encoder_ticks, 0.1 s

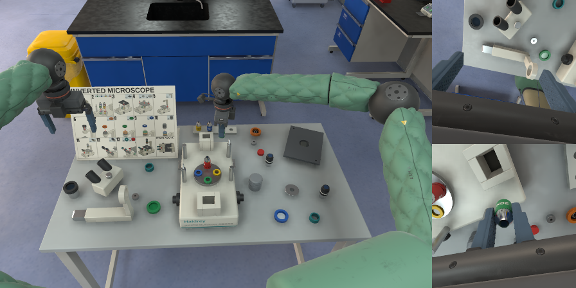R joints 112 11 -112 82 -66 76 -14, 831 122 161, 1 0 -100, 98 -21 1, 24. L joints -15 118 23 100 117 -90 19, 669 585 338, 0 0 -100, 0 -100 0, 110. Torso joints 577. Camera -24 206 950, 71 -5 -71, -6 -100 2
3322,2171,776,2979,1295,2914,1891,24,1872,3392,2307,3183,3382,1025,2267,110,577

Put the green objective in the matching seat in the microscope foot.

3319,2181,815,3039,1278,2932,1714,13,1871,3393,2307,3182,3382,1026,2267,110,577
